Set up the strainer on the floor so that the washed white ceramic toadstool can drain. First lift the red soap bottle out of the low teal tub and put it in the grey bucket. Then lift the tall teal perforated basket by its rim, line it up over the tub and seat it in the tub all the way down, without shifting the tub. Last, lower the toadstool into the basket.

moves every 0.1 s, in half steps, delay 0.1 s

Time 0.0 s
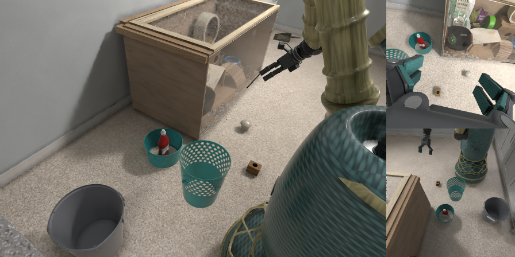C542 R594631496457580543571500571112e564502403

hold
R492506502
R480516506502498501500
R462530511
R446544518502496504500
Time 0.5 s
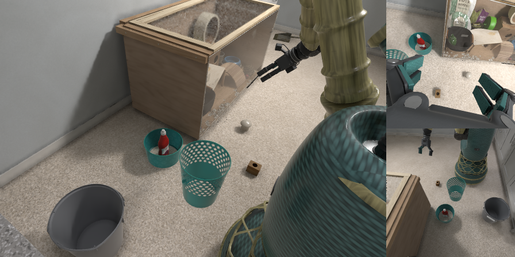C542 R591633497456579543570500571112e563503404

R431556520504494505500
R426562520504494505500
R423562517504494505500
R424564516504494505500
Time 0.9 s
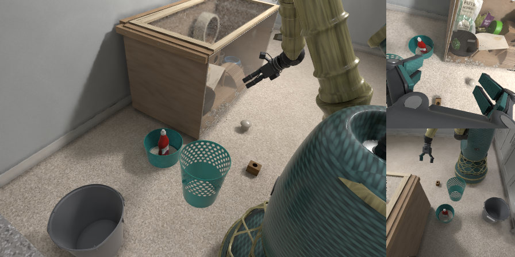C542 R575646501453577542567500574112e555510413

R423564513504494505500
R420564511504496505500
R422564508504496505500
R421564505504494505500
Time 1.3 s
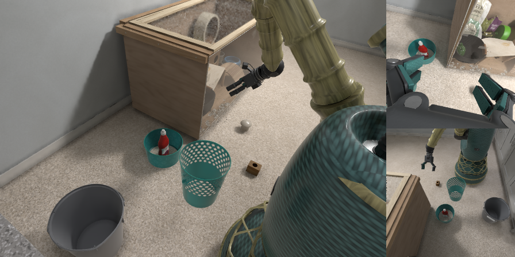C542 R558660504449575543564501576112e543522420

R422564500503494507500
R421566498504494505500
R421566495504494505500e450562508
R420566492504494505500e453558503
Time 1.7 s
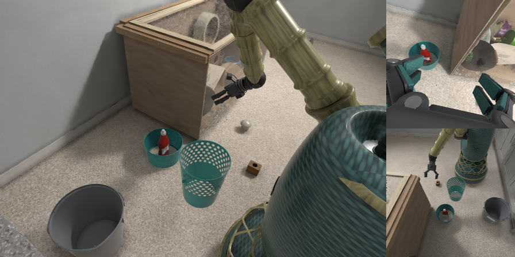C542 R541675504444572542561501579112e531535423

R422564489504494505500
R421566486504494505469
R422564484504494505500
R423564480504494505500
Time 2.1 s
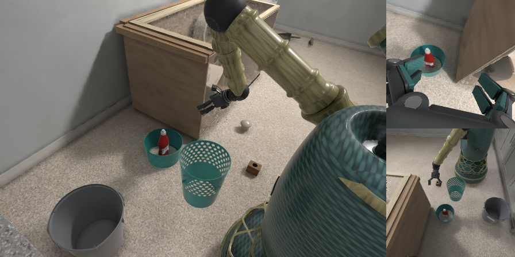C542 R523690502440569541557501582104e520549423

R425564476504494505500e461562487
R425562472504494505500
R427562470503494507500e470556488
R427562466504494505500e486540510
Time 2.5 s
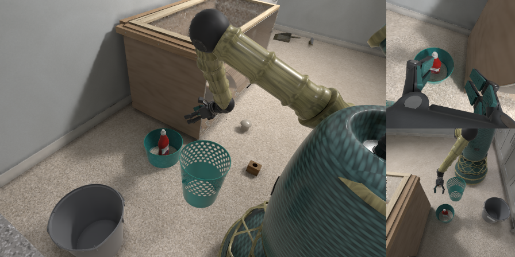C542 R506704497436565540554501584081e511563419

R428564471504494505500e486538510
R426562479504494505500e478556498
R431560490502494504500e477560495
R441550500502496504500e483554501
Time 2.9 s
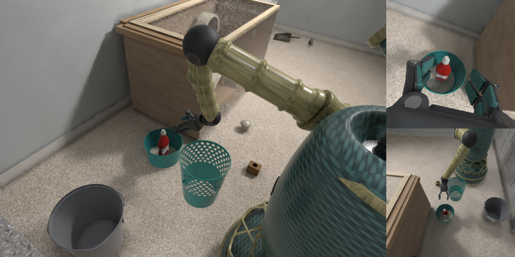C542 R490718491432562539550500587081e507574420

R455538507502496504500
R472524511
R486510508
hold
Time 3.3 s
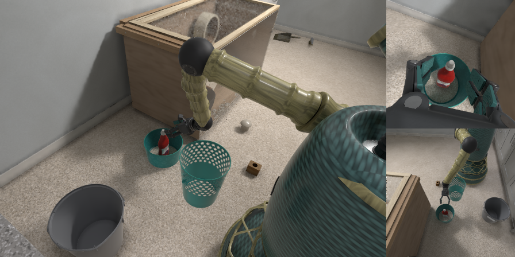C542 R481725493430560538548500588081e504583420

R500500500
hold
R500500500500500500481
R492506505
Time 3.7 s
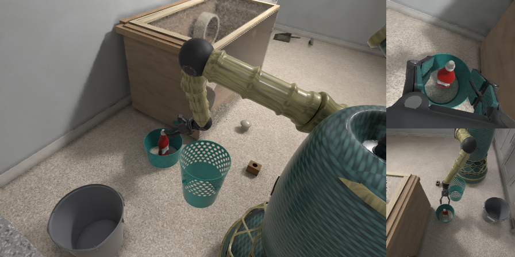C542 R481726493430560538548500588081e504584420

R482514510
R470526517
R459534524
R453538525e498538518
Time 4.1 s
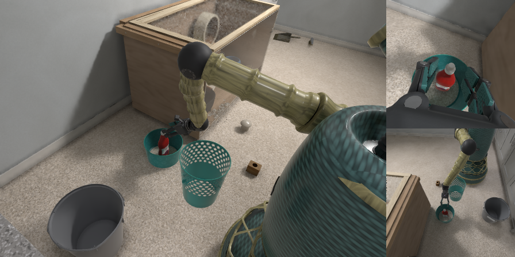C542 R476730496430560538548500588062e503587421

R453538525e500538519
R460530522e498534511
R473522513e498524506
R486510508e500514504
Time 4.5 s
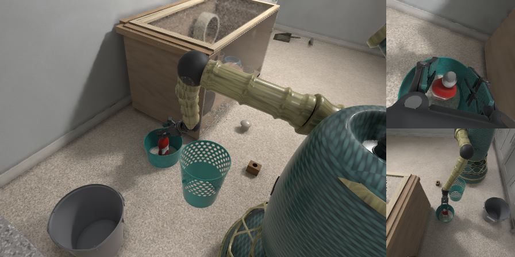C542 R466738501430560538548500588062e503596425

Re501506506
hold
R500498500500500500460
R500500500500500500460
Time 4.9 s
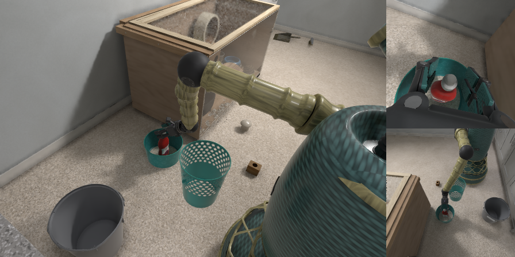C542 R465739502430560538548500588062e503597426

R500498500500500500460
R500498500500500500474
hold
hold
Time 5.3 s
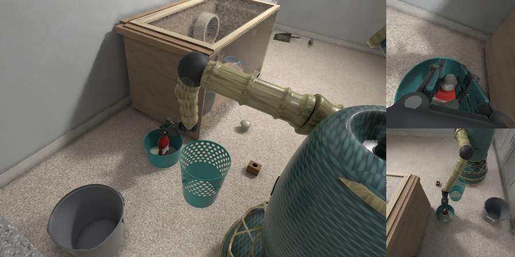C542 R465739502430560538548500588029e503597426

hold
hold
R500482500500498500500
R499462497500494500500
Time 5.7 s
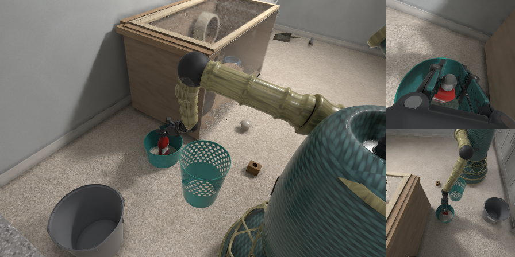C542 R465739502430560538548500588029e503597426

R496430495502490501500
R494408491502486501500e514422492
R492396483500482500500e520410491
R487396473500482500500e521410482
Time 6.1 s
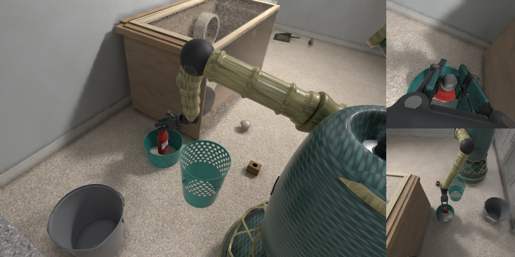C542 R464723500427560532540500592029e505586424

R481400462500482500500
R475404453500480500500
R471410444502480501500e529416476
R468416438502482501500e540412490
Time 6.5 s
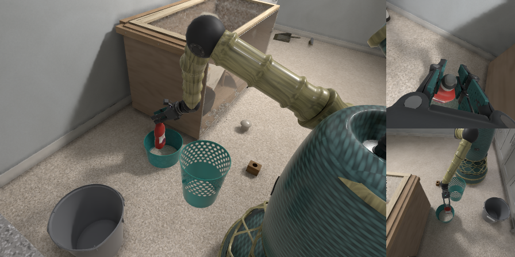C542 R460702491423560521527500596029e509567418

R466422431500482500500e532422475
R463428424500482500500e525434464
R462436422500482500500e537434483
R461436419500482500500e537438486
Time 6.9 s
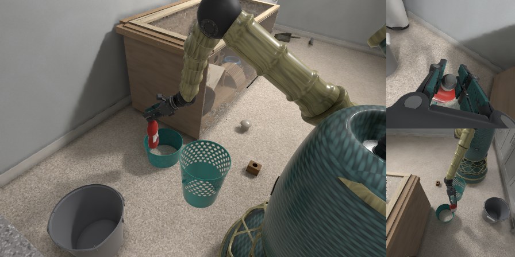C542 R453687475421560511514500599029e516550413

R461440416499482502500e527448468
R457444414499482502500e530452479
R457448414502482501500e536452495
R457448414502482501500e530458486
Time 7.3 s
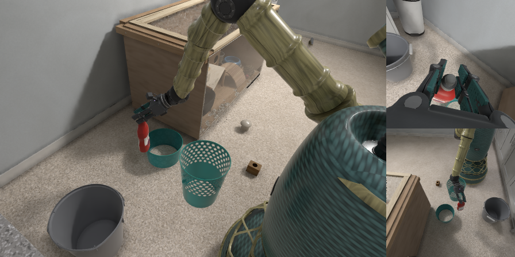C542 R444675457420560501501500600029e523538408

R458452410500482500500e519468467
R458456412499482502500e515474469
R457458411499482502500e525474502
R455460410500482500500e525476509
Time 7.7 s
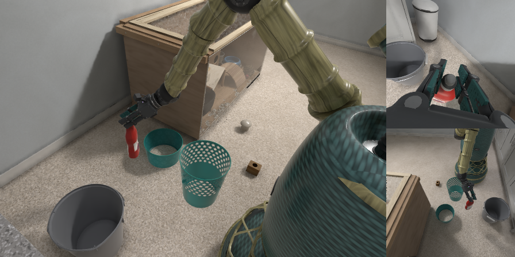C542 R434666437421560490488500599029e528530402

R458462410500482500500e514482490
R457466407499484502500e506488475
R457470407499484502500e505494482
R457472407500482500500e511496516
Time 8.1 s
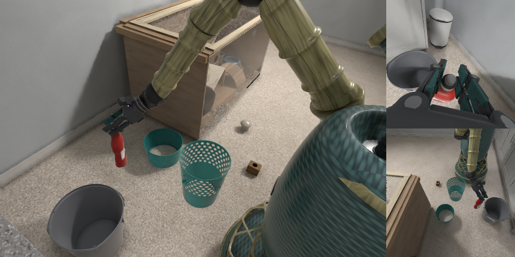C542 R425659417423560480475500597029e531526400

R456472408500482500500e507498523
R456476408499482502500e495504504
R455484403499482502500e486512489
R457490404499482502500e485518509
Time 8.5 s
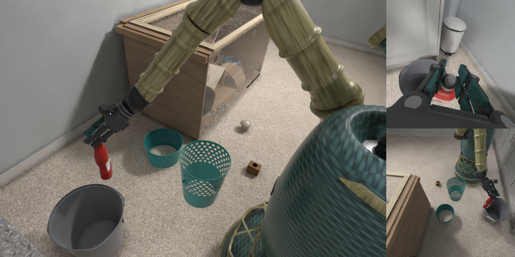C542 R415654396426560470462500593029e532525401

R455496406500484500500e482526529
R456504408500484500500e473532516
R459518408499484502500e467546519
R461534412499484502500e460558527
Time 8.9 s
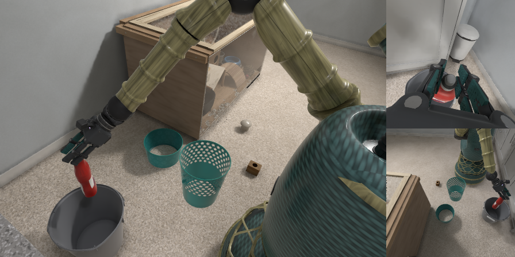C542 R405655375431561461451499587029e527531403

R467554429498486499500e453566511
R474570443498490499500e450566490
R486578463500494500500e455562486
R495572482
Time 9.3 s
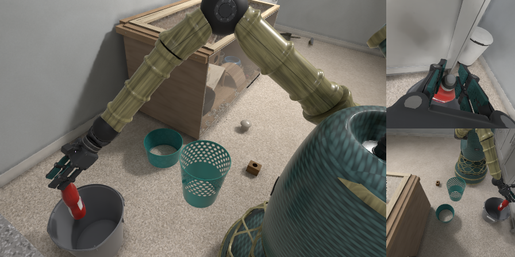C542 R397668360434560455443500582029e517544404

R500552496500498500500
R503532499
R502512501
hold
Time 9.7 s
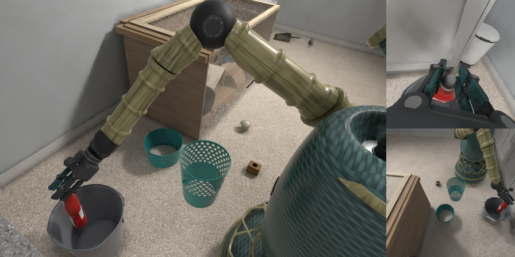C542 R397679359435560454442500582029e511553402

R502498501
hold
R502500501
R502512501
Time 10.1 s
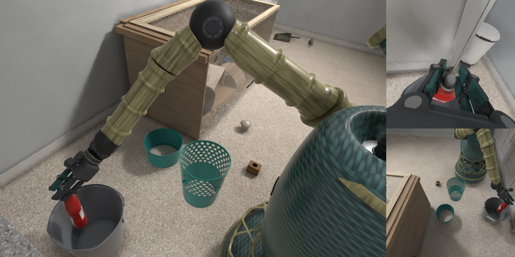C542 R397679359435560454442500582029e511553402

R500528500
R499550502e479536496
R501568503e473550497
R502582501e471560501
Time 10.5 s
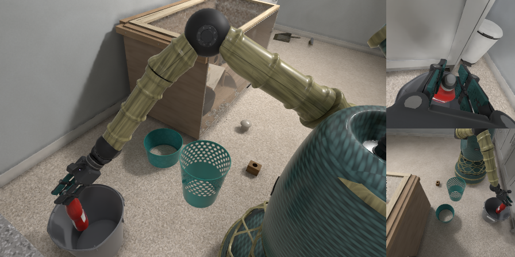C542 R397688359435560454442500582029e508558401

R503586499e475574529
R502584501e477574528
R503586502e477572509
R502584501e478568498
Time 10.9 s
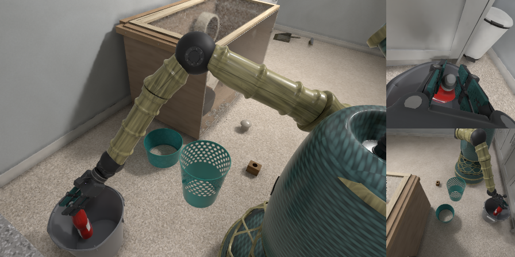C542 R397707359435560454442500581029e502573405

R503586499e480568494
R502578501e482568495
R503572499e486562496
R502558501e489552495
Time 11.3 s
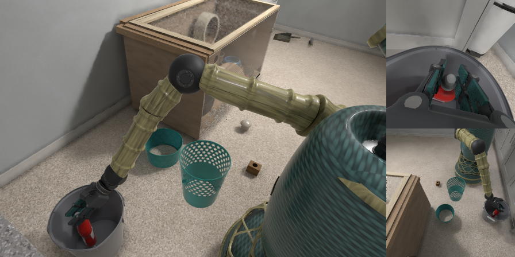C542 R397726359435560454442500581029e498589404

R502544501e491544499
R502534501e494534501
R502528501e497524498
R503520499e498516496
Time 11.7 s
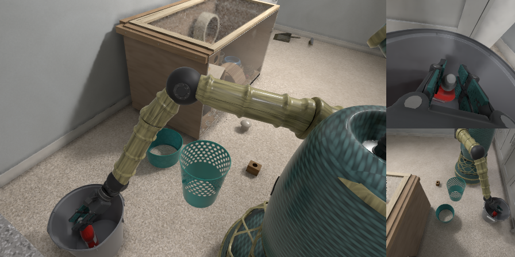C542 R397737360435560454442500581029e496600404

R502512501e497514498
R500504500e498506499
Re498502499
hold
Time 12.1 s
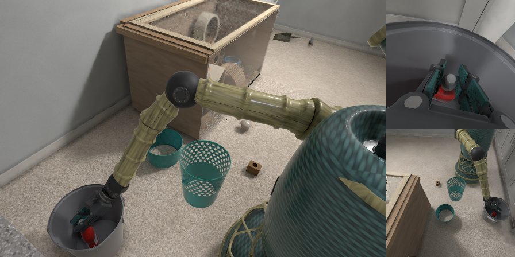C542 R397739360435560454442500582029e495603403

hold
R500500500500502500530
hold
hold
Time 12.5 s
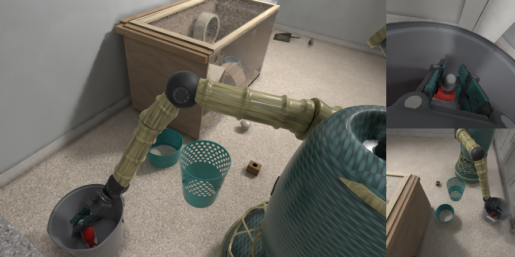C542 R397739360434560454443500582036e495603403

hold
R503498499
R505484503
R512464507
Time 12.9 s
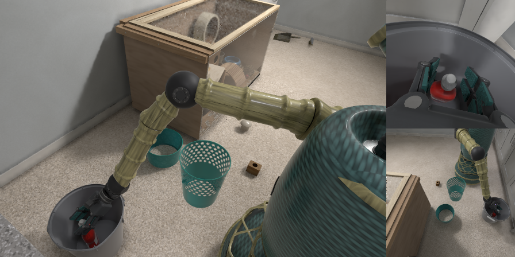C542 R397739360434560454443500582060e495602403

R519438514e514434516
R528420520e519418522
R538410529e527404522
R549414535500502500500e530402519
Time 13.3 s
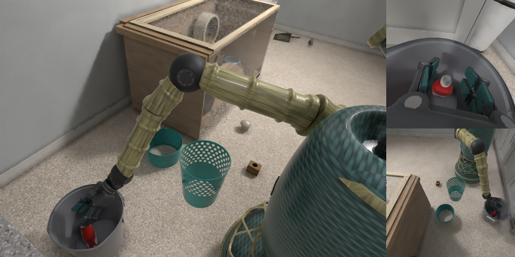C542 R402724363434560455443500582060e498589405

R559426545498504499500e534408521
R571442552498506499500e536418522
R580462557498510499500e532434520
R583476564499512497500e530446524
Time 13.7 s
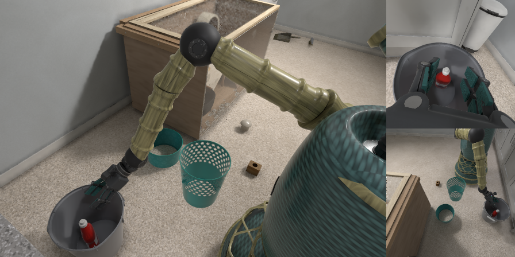C542 R416709374432560457447500585060e505569408

R584484565499512497500e527454517
R586486566498512499500e522458502
R586488566498512499500e519462496
R586490566499512497500e518466497
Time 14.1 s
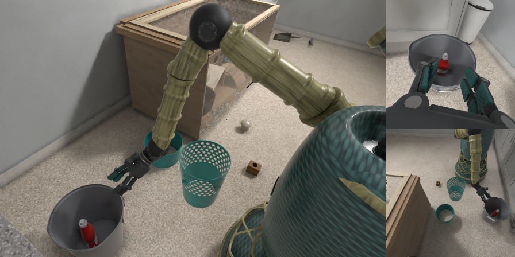C542 R435706388429560463455501589060e511557411

R586488566499512497500e518470502
R585488568500512500500e516474505
R585488568500514500500e515478510
R586490566499514497500e518480513
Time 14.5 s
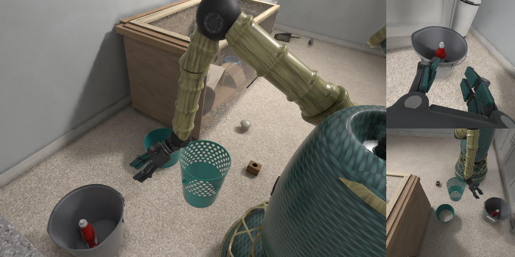C542 R454703402426560470464502593060e515550411

R586488566499512497500e518482516
R584488565498512499500e518486521
R584488565498512499500e519488526
R584488565500512500500e519488531
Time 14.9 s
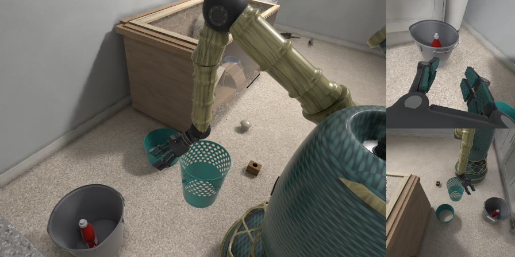C542 R473700417424561477473504596060e519546415

R584486565500514500500e519490533
R586488566499514497500e516492527
R586488566499512497500e501502503
R584488565498512499500e502506511
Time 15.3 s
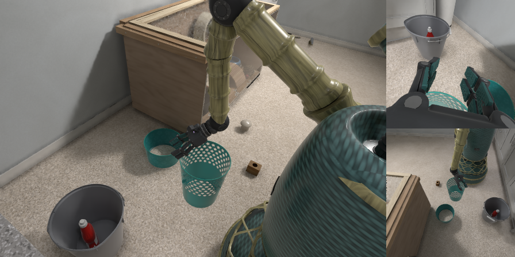C542 R492697431423561484483504598060e523544422

R584488565498514499500e500510514
R584488565500514500500e498514515
R583488564501512498500e503514525
R586492566499512497500e493524522
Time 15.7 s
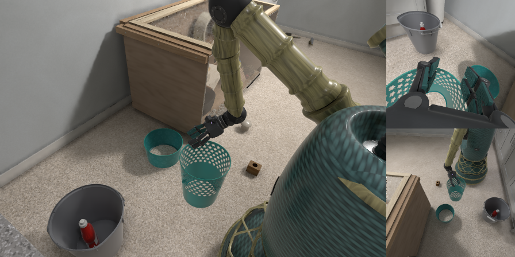C542 R511694445422561491492505600060e523546424

R585496568498514499500e498528534
R579504566500516500500e496540540
R565524558498516499500e482558536
R544538542499514497500e481564533
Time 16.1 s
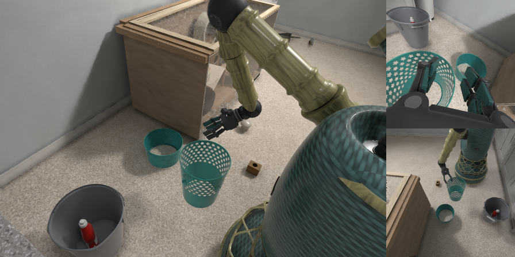C542 R529694460421562499503506600060e523552432

R520540524501510498500e473562513
R502530508500506500500e462558485
R496516502e472536480
hold
